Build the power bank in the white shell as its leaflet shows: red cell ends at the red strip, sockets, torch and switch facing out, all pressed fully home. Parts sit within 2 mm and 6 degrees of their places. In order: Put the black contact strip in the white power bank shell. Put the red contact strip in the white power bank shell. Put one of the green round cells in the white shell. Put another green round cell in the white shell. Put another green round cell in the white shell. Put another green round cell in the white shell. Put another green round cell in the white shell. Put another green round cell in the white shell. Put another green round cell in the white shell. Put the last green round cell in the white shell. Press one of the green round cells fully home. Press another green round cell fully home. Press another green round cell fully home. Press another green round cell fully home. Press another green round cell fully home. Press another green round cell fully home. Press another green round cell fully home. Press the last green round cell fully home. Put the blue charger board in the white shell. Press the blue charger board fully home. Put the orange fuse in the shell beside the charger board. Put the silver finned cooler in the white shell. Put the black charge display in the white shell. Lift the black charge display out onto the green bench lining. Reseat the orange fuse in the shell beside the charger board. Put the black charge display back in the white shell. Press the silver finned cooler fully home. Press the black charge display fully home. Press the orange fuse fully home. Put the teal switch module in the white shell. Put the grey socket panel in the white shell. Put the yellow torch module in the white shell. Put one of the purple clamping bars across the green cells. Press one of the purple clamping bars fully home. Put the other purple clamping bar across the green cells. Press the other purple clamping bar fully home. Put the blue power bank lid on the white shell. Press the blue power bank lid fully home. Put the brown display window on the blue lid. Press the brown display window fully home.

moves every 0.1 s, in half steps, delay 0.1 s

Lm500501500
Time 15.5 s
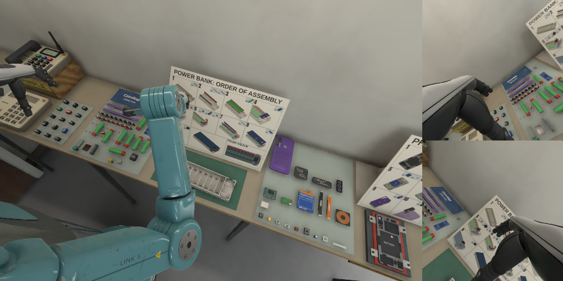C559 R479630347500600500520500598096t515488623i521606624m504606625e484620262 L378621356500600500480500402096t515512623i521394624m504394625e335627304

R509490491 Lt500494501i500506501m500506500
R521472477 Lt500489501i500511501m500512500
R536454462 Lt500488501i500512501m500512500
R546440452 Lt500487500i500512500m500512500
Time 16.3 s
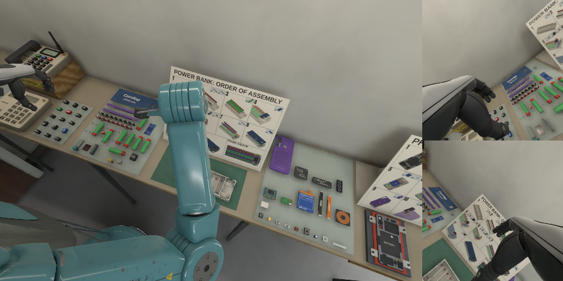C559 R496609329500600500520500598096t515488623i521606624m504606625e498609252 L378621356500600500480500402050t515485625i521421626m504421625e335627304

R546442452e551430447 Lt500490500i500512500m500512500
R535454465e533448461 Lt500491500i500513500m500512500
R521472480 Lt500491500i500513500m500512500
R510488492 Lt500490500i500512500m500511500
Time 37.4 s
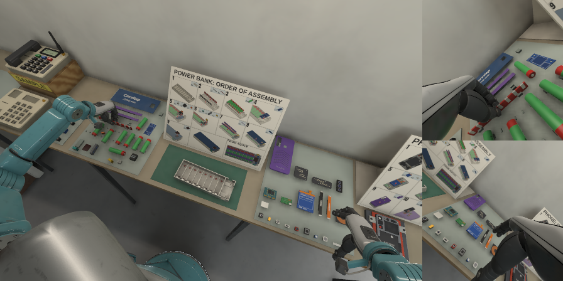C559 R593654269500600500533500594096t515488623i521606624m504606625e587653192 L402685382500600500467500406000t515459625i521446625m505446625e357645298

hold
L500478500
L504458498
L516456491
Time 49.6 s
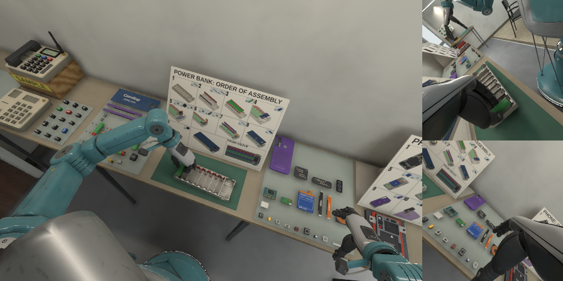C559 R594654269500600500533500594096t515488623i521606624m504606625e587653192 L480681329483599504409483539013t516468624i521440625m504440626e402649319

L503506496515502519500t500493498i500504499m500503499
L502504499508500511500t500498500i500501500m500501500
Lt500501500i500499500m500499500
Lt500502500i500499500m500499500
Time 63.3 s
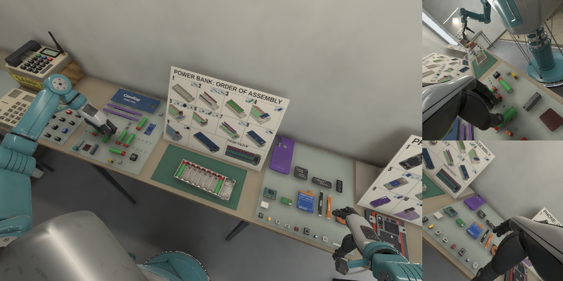C559 R593654269500600500533500594096t515488623i521606624m504606625e587653192 L400679363500600500406500533022t515472625i521435625m504435625e364640307

L496532500
L498524501
L499512498
hold
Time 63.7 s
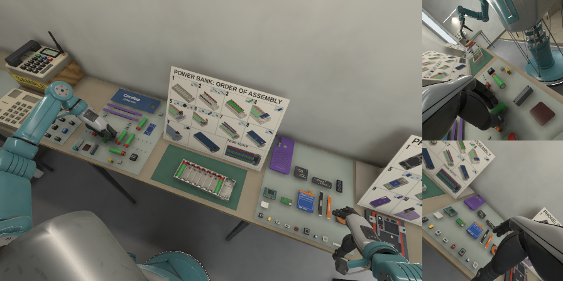C559 R593654270500600500533500594096t515488623i521606624m504606625e587653192 L399685363500600500406500533022t515472625i521435625m504435625e365642306

L500500500
Lt501496500i500502500m500503500
Lt501494500i500504500m500505500
Li500504500m500505500
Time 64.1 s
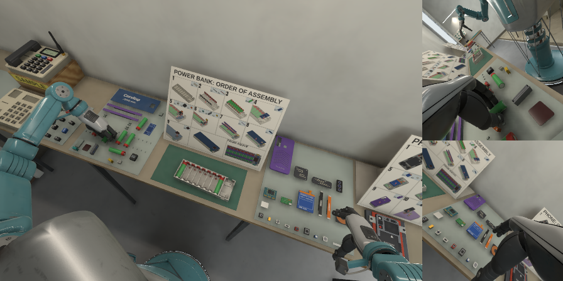C559 R593654270500600500533500594096t515488623i521606624m504606625e587653192 L399686363500600500406500533017t515469625i521436625m504437626e365642306

Lt500499500i500505500m500501500
Lt500498499i500501500m500502499
Lt500493498i500502499m500503499
Lt501489497i500504499m500504499
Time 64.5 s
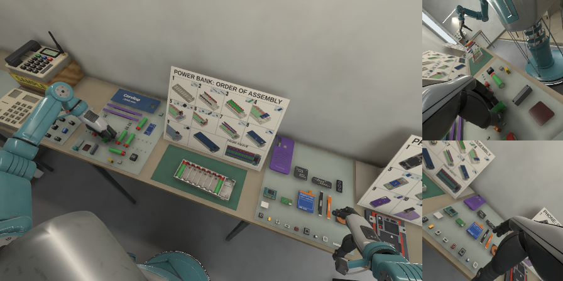C559 R593654270500600500533500594096t515488623i521606624m504606625e587653192 L399686363500600500406500533015t515468625i521438625m504438626e365642306

Lt501489497i500505498
Lm501504498
hold
hold
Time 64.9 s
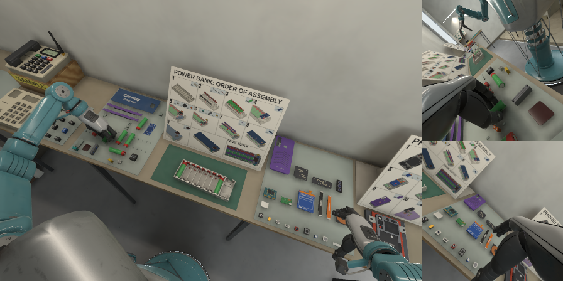C559 R593654270500600500533500594096t515488623i521606624m504606625e587653192 L399686363500600500406500533014t516467624i521438625m504439626e365642306

hold
L500480500
L504460498
L515456494
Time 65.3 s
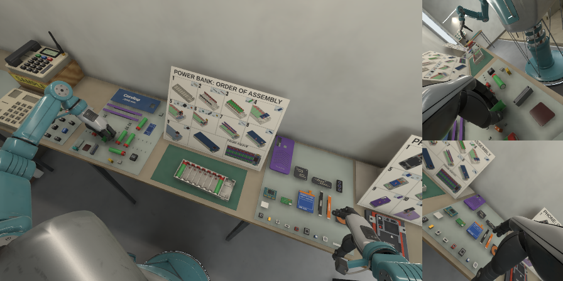C559 R593654270500600500533500594096t515488623i521606624m504606625e587653192 L400680363500600500406499533014t516467624i521438625m504439625e364640306

L530464488498500501500
L555474475
L577478465e496502497
L593480458497502499500e504504503
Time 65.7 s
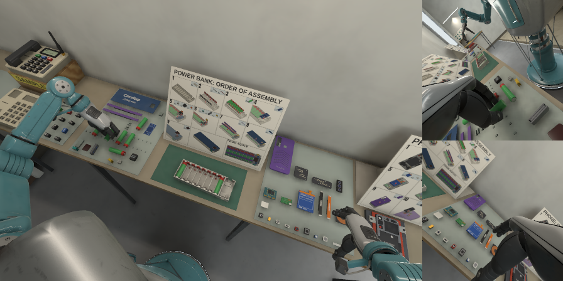C559 R593654270500600500533500594096t515488623i521606624m504606625e587653192 L410675358499600500406499533014t516467624i521438625m504439625e364640306

L602478453497502499500
L606482451497502499500
L604484452497502499500
L607486453496502500500
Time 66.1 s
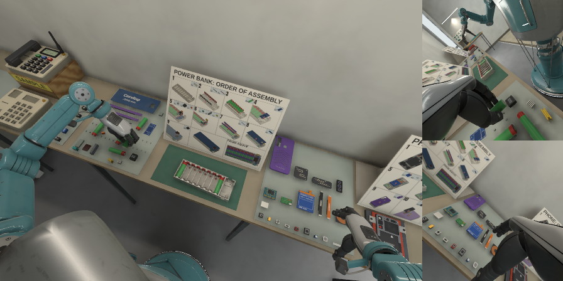C559 R593654269500600500533500594096t515488623i521606624m504606625e587653192 L433671348498600498406499535014t516467624i521438625m504439625e369642309

L607490453
L607494453497502499500
L606498451497502499500
L606500451497502499500
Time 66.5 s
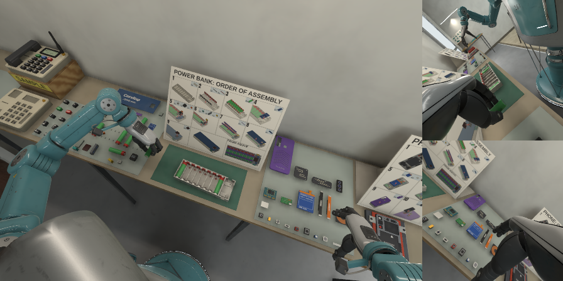C559 R593654270500600500533500594096t515488623i521606624m504606625e587653192 L455670338497600496407499536014t516467624i521438625m504439625e381646314

L606504451
L606508451497502499500e573508517
L606510451
L606514451498502501500
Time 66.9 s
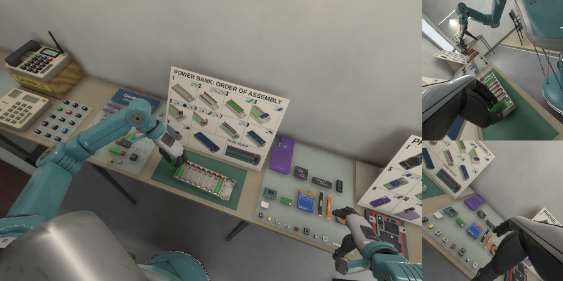C559 R593654270500600500533500594096t515488623i521606624m504606625e587653192 L478671327497600494407499537014t516467624i521438625m504439625e397648318

L604518452498502501500
L604520452497502499500
L599520455
L580516463
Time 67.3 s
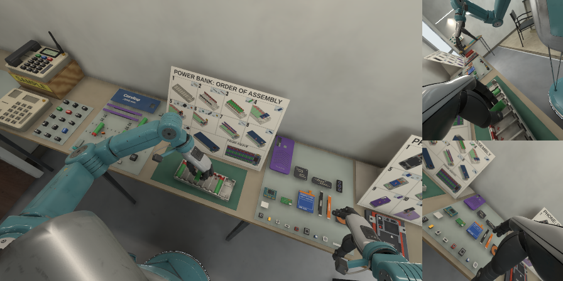C559 R593654270500600500533500594096t515488623i521606624m504606625e587653192 L500676317496600492408499539014t516467624i521438625m504439625e416650318

L559512474500500500500
L532506487
hold
L500500500
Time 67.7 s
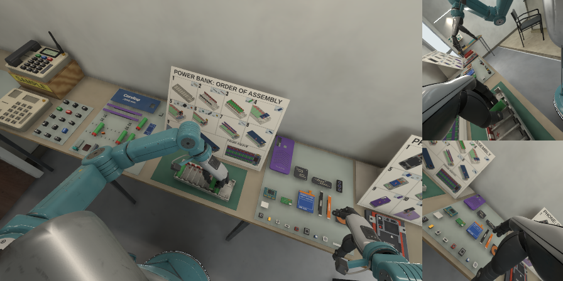C559 R593654270500600500533500594096t515488623i521606624m504606625e587653192 L509677314496600492408499539014t516467624i521438625m504439625e423650317

hold
hold
hold
hold
L498512501499502498500
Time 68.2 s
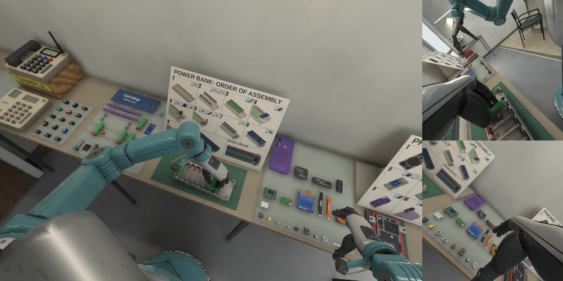C559 R593654270500600500533500594096t515488623i521606624m504606625e587653192 L509677314496600492408499539014t516467624i521438625m504439625e423651317

L497520499
L498516501
L500508504501502497500
L499506503500502488500
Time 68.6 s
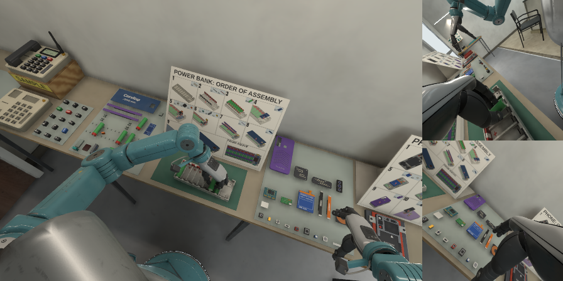C559 R594654269500600500533500594096t515488623i521606624m504606625e587653192 L509680314498600492408502540014t516467624i521438625m504439625e422652316

L496506502498500480500
L494506501497498474500
L494508501497498474500
L493508499497500474500
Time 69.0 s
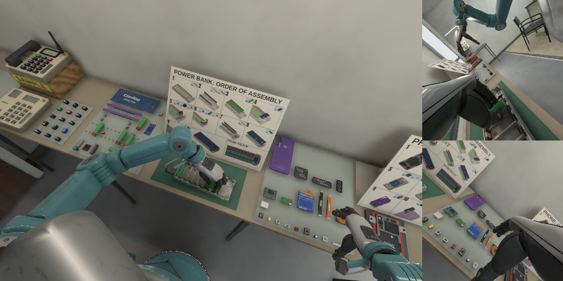C559 R593654270500600500533500594096t515488623i521606624m504606625e587653192 L508682314514599491409517539014t516467624i521438625m504439625e415659313

L495508498496500477500t500493498i500504499m500503499
L496506500499498485500t500498500i500501500m500501500
Lt500501500i500499500m500499500
Lt500501500i500499500m500499500
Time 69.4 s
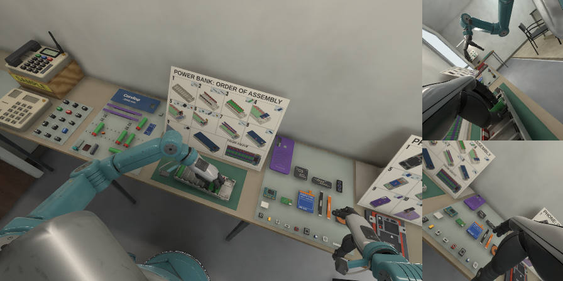C559 R593654270500600500533500594096t515488623i521606624m504606625e587653192 L508683314525596490412527538016t515469625i521437625m504438626e410663311

Lt500502500i500498500m500498500
Li500498500m500498500
Lt500502500m500498500
hold
hold
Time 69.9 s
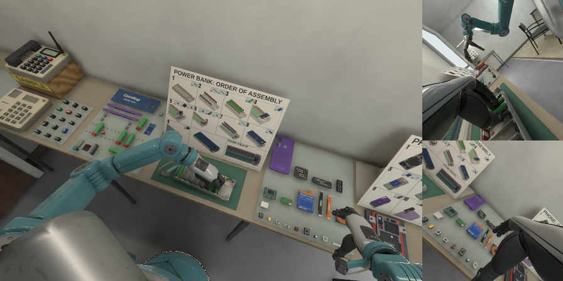C559 R593654270500600500533500594096t515488623i521606624m504606625e587653192 L508683314525596490412527538021t515471625i521435625m504435626e410663311

hold
L498480501500502500500
L494462501500504500500
L477462508501512502500
L454474516500522504500
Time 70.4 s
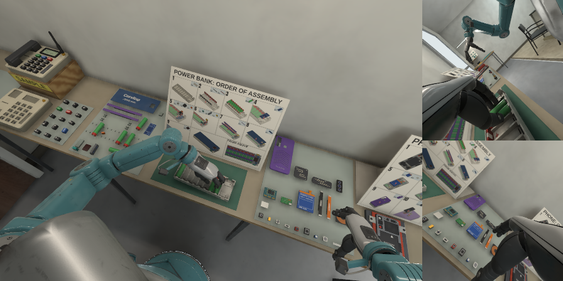C559 R594654269500600500533500594096t515488623i521606624m504606625e587653192 L507678314525596489413527540021t515471625i521435625m504435626e410660313

L428476526503532505500
L407474530504542507500
L397476533504548507500
L396478534505550509500
